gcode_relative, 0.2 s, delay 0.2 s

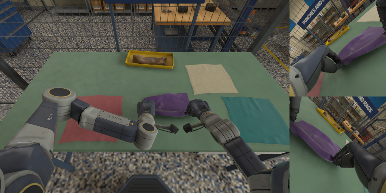R 445 -228 889, 32 0 -95, 94 12 32, 0, tips 16 39 126, 22 53 127, 5 52 127, -13 47 122, -28 49 109. L 444 -25 895, 37 0 -93, -93 6 -37, 0, tips 17 -37 125, 22 -51 126, 8 -50 127, -13 -46 122, -28 -49 109. Base. Head 0 52. Camera 108 -1 1451, 61 0 -79, 0 -100 0

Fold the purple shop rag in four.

T1 G91 G1 X-7.8 Y-0.7 Z-2.0
T2 G91 G1 X-7.8 Y0.4 Z-1.7 A0.0 B0.0 C0.0 S0.5
